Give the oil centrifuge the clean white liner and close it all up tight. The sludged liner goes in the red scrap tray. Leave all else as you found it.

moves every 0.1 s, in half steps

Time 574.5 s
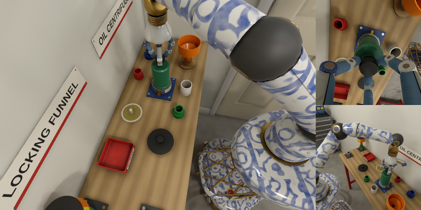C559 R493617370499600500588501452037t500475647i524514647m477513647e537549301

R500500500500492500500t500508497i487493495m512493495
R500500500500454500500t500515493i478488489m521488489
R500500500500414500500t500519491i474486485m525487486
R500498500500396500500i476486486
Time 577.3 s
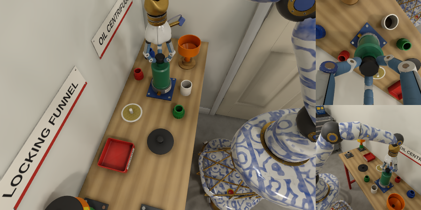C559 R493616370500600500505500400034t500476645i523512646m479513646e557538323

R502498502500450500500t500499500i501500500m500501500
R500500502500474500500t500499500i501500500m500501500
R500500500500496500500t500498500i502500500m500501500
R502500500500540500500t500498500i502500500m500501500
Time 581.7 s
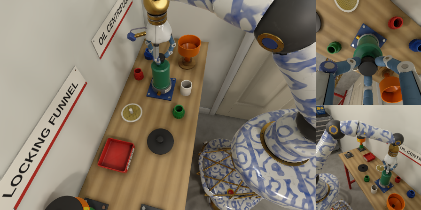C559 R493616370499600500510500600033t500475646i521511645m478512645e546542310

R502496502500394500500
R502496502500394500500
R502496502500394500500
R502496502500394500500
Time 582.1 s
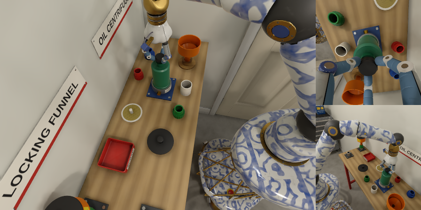C559 R493616370500600500435500576033t500475646i521511645m478512645e549540313

R502498502500394502500
R502498504500394502500
R502496504500394500500
R500496504502394500500
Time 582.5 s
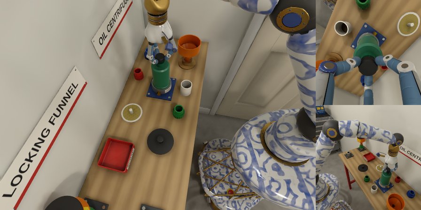C559 R493616370499600499400499507033t500475645i522511646m479513645e553539317

R500496504502394500500
R500494504500394500500i477489488m520485489
R500494504500394500500
R500494504500394500500
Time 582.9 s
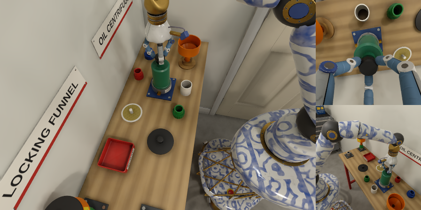C559 R493615370499600500425499434033t500476645i522511646m479513645e555538320

R500496504500394500500e506498508
R500498502500394500500
R500498502500394500500t500517492i477488487m520484487
R500500502500402500500
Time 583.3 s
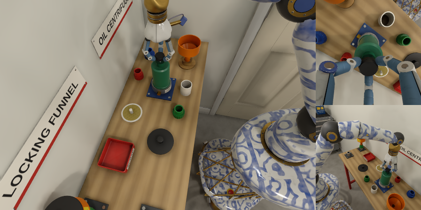C559 R493615370500600499495499400033t500476645i522512646m479513646e557538322

R500500502500438500500
hold
hold
hold
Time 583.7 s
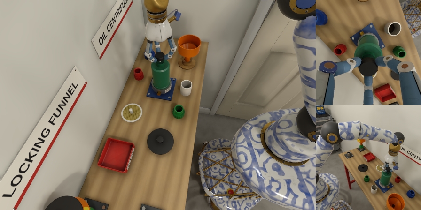C559 R493615370500600499523499403033t500476645i521512645m478513646e558538323

R500488502
R500474500500504502500
R496470484500518500500t500515494i482490490m519486489
R490478462500534500500t500512496i486492493m515489492
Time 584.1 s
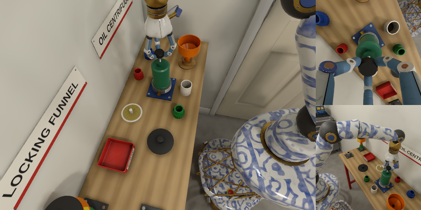C559 R493610369499600500517500402033t500475645i521512645m478512646e559537322

R481502436500552500500i485492493m516488492
R475528418500566500500t500516494i483491492m519487490
R473554416500572498500t500518492i481489490m521487488
R477572426500574500500t500519491i479489489m522486487
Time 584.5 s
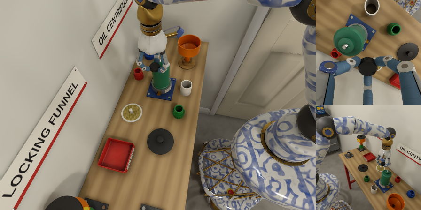C559 R488615353500600500472500404033t500475646i521511645m477512646e557535314

R481588440500574500500
R485596450498574500500
R488602462498574500500
R492604474500572500500
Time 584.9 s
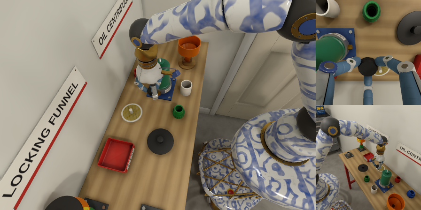C559 R484636342500600499426500433033t500475646i521511645m478512645e550538310

R494602484500568500500
R496592490500560502500
R498568496500542502500
R502542498500522500500
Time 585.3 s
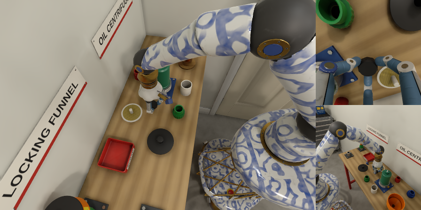C559 R483656339500600499404499471033t500475646i521511645m478512645e542545308

R502520500
Rt500513495i487492493m515489492
R500498500t500512495i487492494
hold
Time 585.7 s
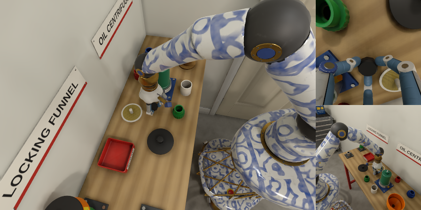C559 R484658339500600499404500474034t500475646i521511645m478512645e540546309

R500500500
R500508500
R500518500
R500518498
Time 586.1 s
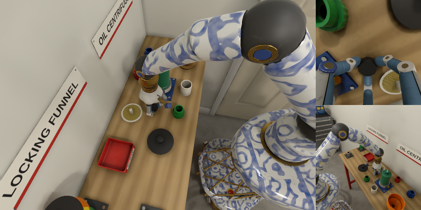C559 R483661339500600499404500473034t500475646i521511645m478512645e540547309

R502514498t500510497i490494496m511492495
R502508500t500503499i496498499m504497499
Rt500499500i501500500m499500500
Rt500499500i501501500m499500500
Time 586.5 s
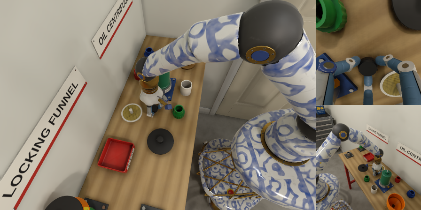C559 R484662339500600499404499473037t500473646i523511646m477513646e539548309

Rt500498500i501501500m498501500
R500502500t500498500i502501500m498501500
Rt500494500i506504500m495503500
Rt500494500i506504500m495503500
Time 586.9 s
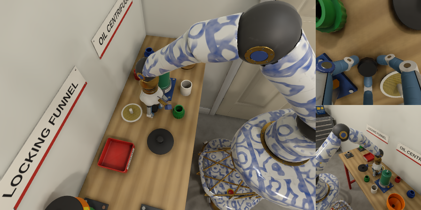C559 R484662339500600499404500473045t500469646i526514646m473515646e539548309

Ri505504500
Ri503503501m498502501
R500492500t500495501i505504501m495503501
R500482500t500490501i509506501m491506501
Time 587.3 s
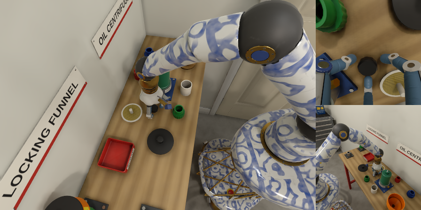C559 R484661339500600499404500473056t500464647i531518647m469518647e539548309

R502460502t500485500i513508500m487508500e514484486
R504436506t500486500i512507500m487508500
R506418516
R510410532500502500500
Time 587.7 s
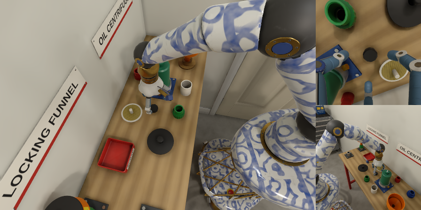C559 R484647341499600500404499474086t500449647i544525647m455526647e544543307

R513410544i502501500
R517412550
R517416556
R517418560
